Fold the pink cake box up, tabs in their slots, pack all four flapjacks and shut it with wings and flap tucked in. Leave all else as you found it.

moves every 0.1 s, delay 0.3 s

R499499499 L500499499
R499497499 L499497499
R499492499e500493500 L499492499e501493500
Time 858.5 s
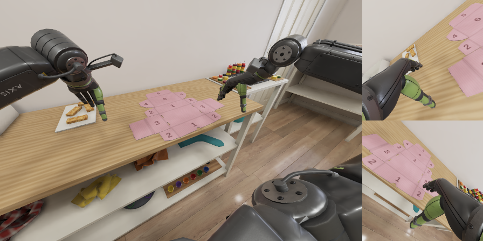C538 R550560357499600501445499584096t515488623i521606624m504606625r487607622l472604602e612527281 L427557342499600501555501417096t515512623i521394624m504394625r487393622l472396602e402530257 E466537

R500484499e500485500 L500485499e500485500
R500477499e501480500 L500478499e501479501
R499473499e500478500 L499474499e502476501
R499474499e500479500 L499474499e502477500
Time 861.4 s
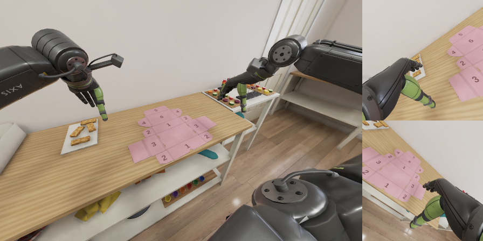C538 R550559357499600501445499584096t515488623i521606624m504606625r487607622l472604602e615527283 L427558342500600501555501417096t515512623i521394624m504394625r487393622l472396602e404530259 E466537

B508443497
B509442498
B509443498
B508444498
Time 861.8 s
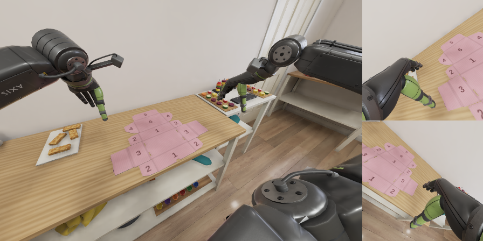C538 R550560357499600500445499584096t515488623i521606624m504606625r487607622l472604602e615527283 L427558342499600500555501417096t515512623i521394624m504394625r487393622l472396602e405530259 E466537

B507447498
B507451498
B507456498
B506461498
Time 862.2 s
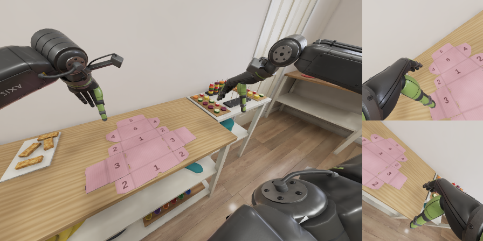C538 R549560357499600500445499584096t515488623i521606624m504606625r487607622l472604602e614526282 L427558342499600500555501417096t515512623i521394624m504394625r487393622l472396602e404530258 E466537

B505467499
B504475499
B503483499
B501491499
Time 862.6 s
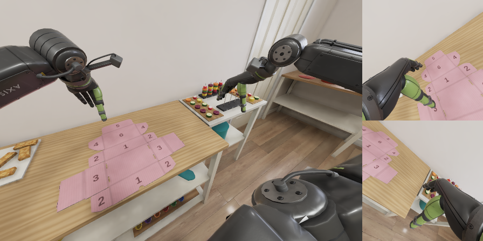C538 R549560356499600500445499584096t515488623i521606624m504606625r487607622l472604602e613526281 L427557341499600500555501417096t515512623i521394624m504394625r487393622l472396602e402530257 E466537

hold
hold
hold
hold
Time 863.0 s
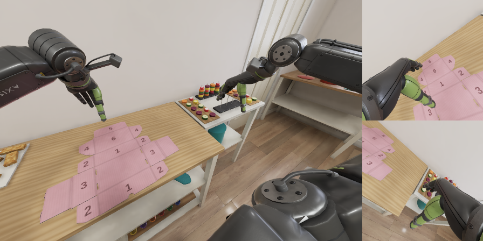C538 R549560356499600500445499583096t515488623i521606624m504606625r487607622l472604602e611526280 L426557341499600500555501417096t515512623i521394624m504394625r487393622l472396602e400530256 E466537

hold
hold
hold
hold
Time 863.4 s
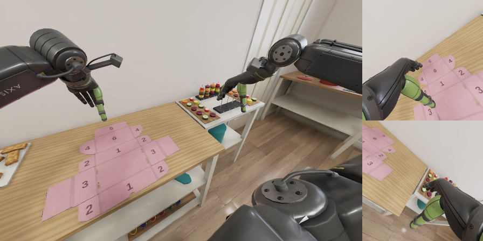C538 R550559357499600500445499583096t515488623i521606624m504606625r487607622l472604602e612526281 L427557342499600501555501417096t515512623i521394624m504394625r487393622l472396602e402530257 E466537

hold
hold
E508501
E532505
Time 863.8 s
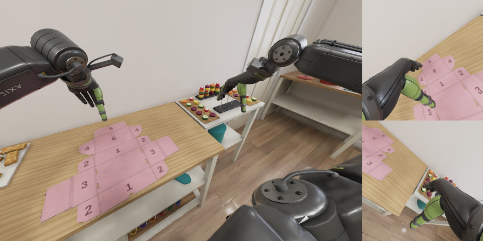C538 R549559357499600500445499584096t515488623i521606624m504606625r487607622l472604602e612526281 L427557342499600500555501417096t515512623i521394624m504394625r487393622l472396602e402530257 E466537

E565509
E598514
E617517
E619517
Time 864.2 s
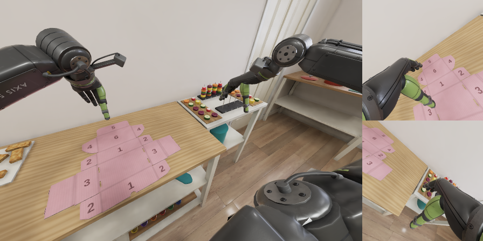C539 R558559353499600500451499587096t515488623i521606624m504606625r487607622l472604602e616526273 L435557347499600501549501413096t515512623i521394624m504394625r487393622l472396602e404530264 E470538

E602515
E569510
hold
hold
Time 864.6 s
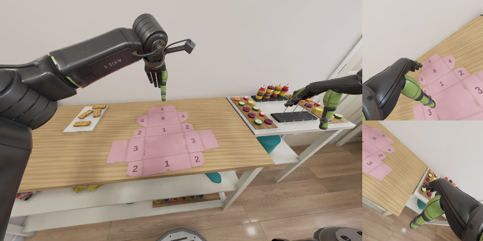C543 R610558312499600501496499600096t515488623i521606624m504606625r487607622l472604602e624525215 L497556363500600501504501400096t515512623i521394624m504394625r487393622l472396602e432528304 E498541

hold
hold
hold
hold
